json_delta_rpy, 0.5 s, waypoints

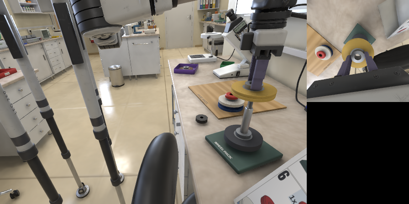R 530 -490 978, 1 0 -100, -64 -77 -1, 40. Base. Camera 176 -765 1140, 26 84 -47, 94 -34 -8

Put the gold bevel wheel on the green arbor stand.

{"arm": {"position": {"x": -5.8, "y": -6.8, "z": -8.5}, "rotation": {"roll": -0.1, "pitch": 0.0, "yaw": 0.0}, "grip": 0.27}}
